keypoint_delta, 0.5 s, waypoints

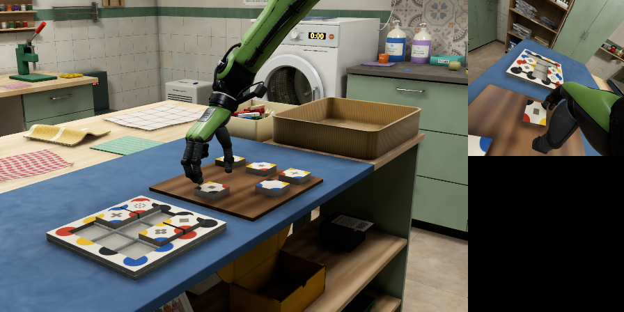R -45 362 1068, 12 99 -7, -78 5 -63, 67, tips 15 6 124, 24 88 126, 7 88 126, -10 41 66. Base. Camera 411, 0 29 96, 100 0 0

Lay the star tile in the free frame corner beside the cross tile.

R616491614465506519505496493t500500500m500500500r500500499 B500500500
